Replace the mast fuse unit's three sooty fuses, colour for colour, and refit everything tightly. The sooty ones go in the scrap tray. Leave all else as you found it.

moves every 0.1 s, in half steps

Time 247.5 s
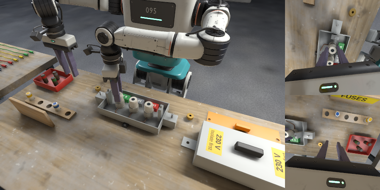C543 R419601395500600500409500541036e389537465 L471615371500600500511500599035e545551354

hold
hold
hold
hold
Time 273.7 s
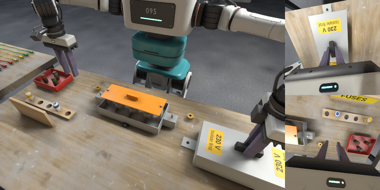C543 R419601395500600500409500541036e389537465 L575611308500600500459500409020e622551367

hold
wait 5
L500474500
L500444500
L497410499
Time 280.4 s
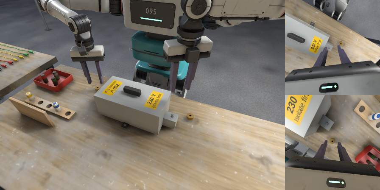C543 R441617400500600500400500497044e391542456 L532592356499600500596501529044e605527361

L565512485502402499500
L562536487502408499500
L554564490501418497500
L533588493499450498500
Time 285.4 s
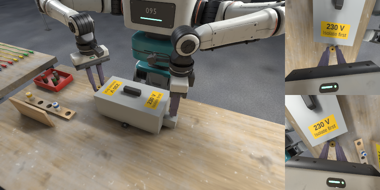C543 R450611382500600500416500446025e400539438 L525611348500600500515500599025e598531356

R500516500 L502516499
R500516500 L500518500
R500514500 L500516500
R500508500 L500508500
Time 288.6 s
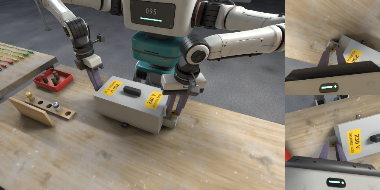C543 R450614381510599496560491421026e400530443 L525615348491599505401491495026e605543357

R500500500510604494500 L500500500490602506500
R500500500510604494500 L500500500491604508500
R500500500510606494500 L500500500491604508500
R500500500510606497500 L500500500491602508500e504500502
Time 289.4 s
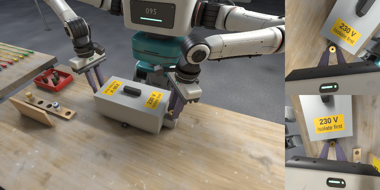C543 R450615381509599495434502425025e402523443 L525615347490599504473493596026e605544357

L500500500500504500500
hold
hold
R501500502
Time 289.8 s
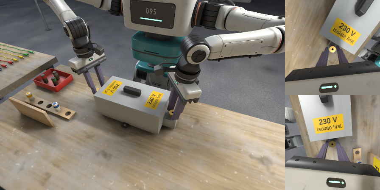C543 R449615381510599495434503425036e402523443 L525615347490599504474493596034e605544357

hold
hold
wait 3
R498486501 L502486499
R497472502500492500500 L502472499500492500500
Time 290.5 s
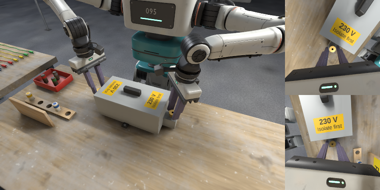C543 R449614382510599495434503425035e402523443 L525614347490599505473493596034e605544357

R498478501497456502500 L502478499503456498500
R500492500491418505500 L500492500510416497500
R499500498490400506500 L500500500511398496500
R500500500489396504500 L500502500510396494500e500494500
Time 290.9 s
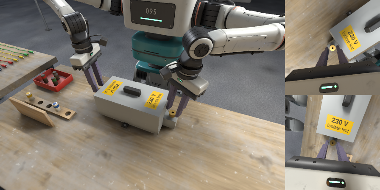C543 R449611382510599496480498402035e401525444 L525610347490599505429489569034e606543357

R500500500489394504500 L500502500510396494500
R500502500490394506500 L500498500510396497500
R500500500490394506500e497512499 L500500500510396497500e503490501
R500500500490396506500 L500500500511396496500
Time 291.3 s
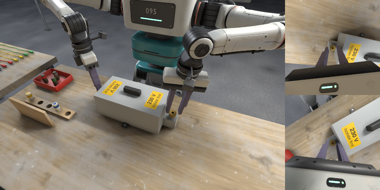C543 R449611382510599496556491418035e399529444 L525611347490599504401490498034e606542357

R500500500489396504500 L500500500510396494500
R500502500490396503500 L500500500510396494500
R500500500491394505500e497512499 L500500500511396496500e501490502
R500500500490394506500 L500500500510396497500
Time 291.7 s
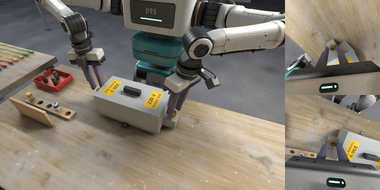C543 R449611382510599496596489473035e398532444 L525611347490599505425496434034e606540357

R500498500489396504500 L500500500509396495500
R498500501489396504500 L500500500510396494500
R500500500489396504500e497508499 L500500500511394496500e499492503
R502500499490394506500 L500500500510394497500
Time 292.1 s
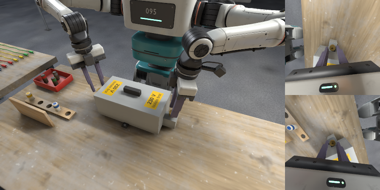C543 R449611382510599495581495559035e397535444 L525611347490599505504505400034e606539358

R502500499490394506500 L500500500509396495500
R500502500491396505500 L500500500510396494500
R498500501490396503500e498508501 L500500500511396496500e501490502
R500500500489394504500 L500500500510396497500
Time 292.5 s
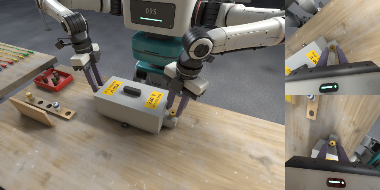C543 R449611382510599496515503599035e397538444 L525611347490599505573511433034e605537358

R500500500489394504500 L500500500509396495500
R500500500490396506500 L500500500510396494500
R500500500490396506500e499506498 L500500500511396496500e497490502
R500500500490396506500 L500500500511396496500
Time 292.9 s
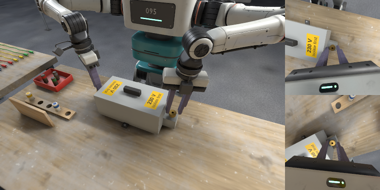C543 R449611382510599495440510579035e396540444 L525611347490599505599510506034e605536358

R500500500490396506500 L500500500509396495500
R500500500491394505500 L500500500510396494500e497486502
R500500500490394503500 L500500500510396494500
R500500500489396504500e500502500 L500500500510394494500
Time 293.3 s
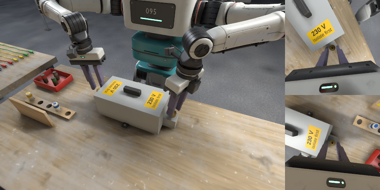C543 R449611382510599496401511512035e396543444 L525611347490599504566503575034e605533358

R500500500490396506500 L500500500510394497500
R500502500490402506500 L500502500510402497500
R502516499493438504500 L498516501507440496500
R502528499 L497526502
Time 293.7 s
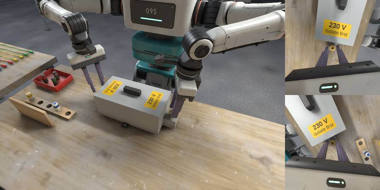C543 R449612382510599495415506448035e396544444 L525612347490599505506496600034e604533358

R502522499 L498520501500498500500
hold
hold
R500500500500500500488 L500500500500500500489
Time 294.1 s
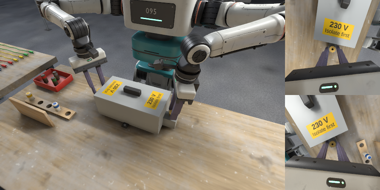C543 R450615382509599495415506447035e396545443 L525615348490599505505496600034e604534358

hold
hold
hold
hold
hold
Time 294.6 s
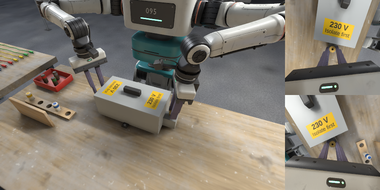C543 R449615381509599495415505447027e396545443 L525615347490599505505496600027e604534358

hold
hold
R500500500505544497500 L500500500495544503500
R500500500509588495500e501492502 L500500500491588505500e502504499
R500500500510604494500 L500500500490604503500
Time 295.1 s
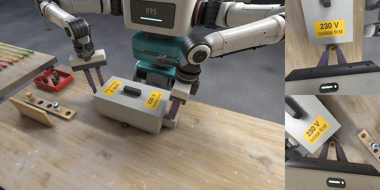C543 R450615382509600495401508487028e396544443 L525615347490599505546500589027e604534358

R500500500511606491500 L500502500489604504500
R500500500511606491500 L500502500488604507500
R500500500509606492500e499490503 L500500500490604506500e505506501
R500500500510606494500 L500500500490604506500
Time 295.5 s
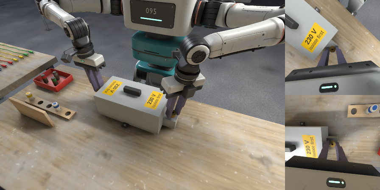C543 R450615381510599496422510562028e396543443 L525615347491599505595507530027e604536357

R500500500510606494500 L500500500490604506500
R500500500510606494500 L500500500489604509500
R500500500509606495500e501490502 L500500500491606508500e508506502
R498502501510604497500 L500500500490606506500
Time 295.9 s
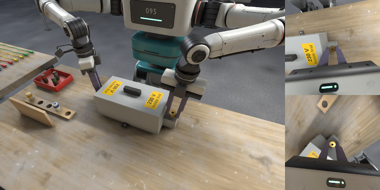C543 R450615381510599495491506599027e397541443 L525615347490599504588511453028e604538357

R498502501511604496500 L500500500490604506500
R500502500510606494500 L500500500491604505500
R500502500510606494500e503488501 L500502500491604505500e500500500
R500502500511606496500 L500502500491604505500
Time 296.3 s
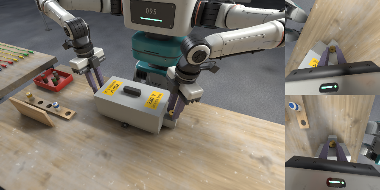C543 R450615381510599495565498576027e397539444 L525615347490599504528507404027e605539357

R498500501513606495500 L500502500490604506500
R500500500512606493500 L500502500489606504500
R500500500510606494500e501488502 L500502500489606504500
R500500500510604494500 L500500500490604503500
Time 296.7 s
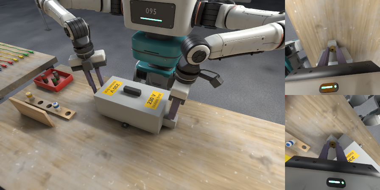C543 R450615381509599495599491507026e397537443 L525615348490599505451499413027e605541357

R500500500510604494500 L500500500491604505500
R500500500510606494500e503488501 L500500500490604506500e503502501
R500500500510606494500 L500500500488604507500
R500500500510606494500 L500500500490606506500
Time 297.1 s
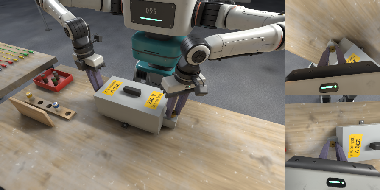C543 R450615381510599495574490433026e398535443 L525615348490599505404492473027e605542357

R500502500510606494500 L500500500490606506500
R500502500510606494500e504484500 L500500500490604506500e504502502
R500502500511606496500 L500500500490604506500
R500502500511604496500 L500500500490604506500
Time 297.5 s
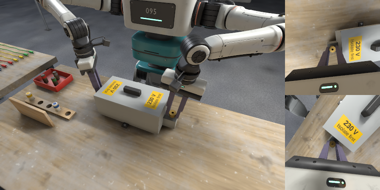C543 R450615381510599496503495400026e399532443 L525615348490599505414489550026e605543357

R500500500510604494500 L500500500490604506500
R500500500510606494500e505482501 L500500500489604504500e500502500
R500500500511598496510 L500502500490598503510
R500500500508562498508 L500502500495562503508
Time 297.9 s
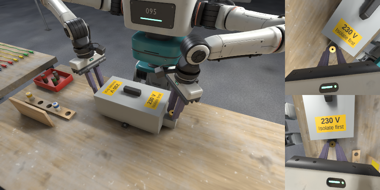C543 R450615381510599495436503424026e400528443 L525615348490599504469493595026e605544357

hold
hold
L500500500500500500500
hold
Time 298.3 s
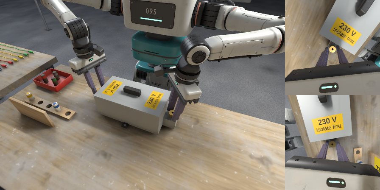C543 R450615381510599495432503426034e400528443 L525615348490599505473493596034e605544357

hold
R501500502500500500500
hold
hold
hold
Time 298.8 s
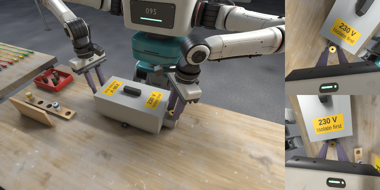C543 R450615381510599495432503426034e400528443 L525615348490599504473493596034e605544357

R497484499 L502486499
R496472500500494500500 L502472499500492500500
R497478502495456503500 L502478499503456498500
R498492501490416503500 L500494500510418497500e501488502
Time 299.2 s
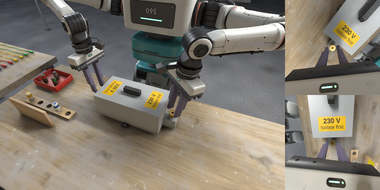C543 R449611382510599495451501413034e400527444 L525611347490599504452491587034e606543357

R500500500491398505500 L500500500511400496500
R502502499490394506500 L500500500510396494500
R500502500489394504500 L500500500510396494500
R498500501489396504500e497512502 L500500500511396496500e501492502
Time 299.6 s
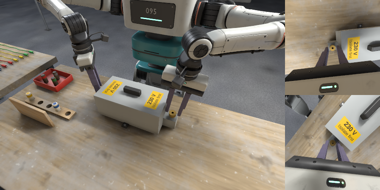C543 R449611382510599495528493404034e398531444 L525611347490599505404489527034e605542357

R500500500490396506500 L500500500510396497500
R502500499490394506500 L500500500509394495500
R500500500489394504500 L500500500510394494500
R498500501489394504500 L500500500511396496500e501490502
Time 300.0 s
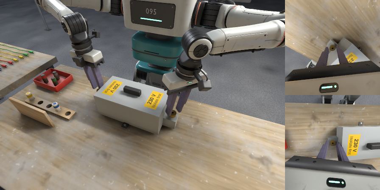C543 R449611382510599495588489454034e398534444 L525611347490599505414494450034e605540357

R500500500490394506500 L500500500510396497500
R502500499490396506500e499506498 L502500499510396497500
R500500500489396504500 L500500500511396496500
R500500500489394504500 L500500500511396496500
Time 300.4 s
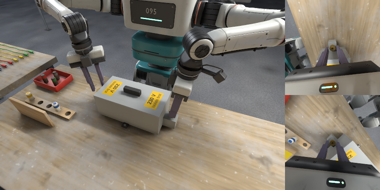C543 R449611382510599495595492531034e397536444 L525611347490599505474502403034e606539358

R500500500491394505500 L500500500510396494500e498488501
R500500500491394505500 L500500500510396494500
R500500500489394504500 L500500500509396495500
R500502500489396504500e498508501 L500500500509394495500
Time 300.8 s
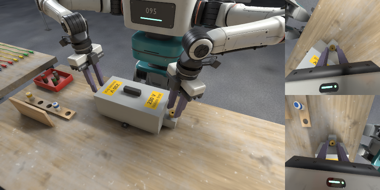C543 R449611382510599496544500590034e396540444 L525611347490599504551509414034e605537358

R500500500490396506500 L500500500511394496500
R500498500490394506500 L500500500511396496500e499488503
R500500500489394504500 L500500500509396495500
R500502500489396504500e498506501 L500500500509396495500
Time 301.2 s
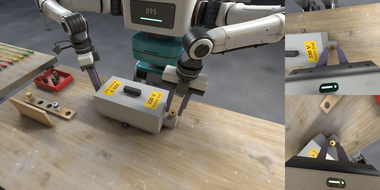C543 R449611382510599495466508594034e396541444 L525611347490599504597511477034e605535358

R500500500490396506500 L500500500511396496500
R500500500490394506500 L500500500511396496500
R500500500490394506500 L500500500510396494500e497488502
R498500501490394506500 L498500501510396494500
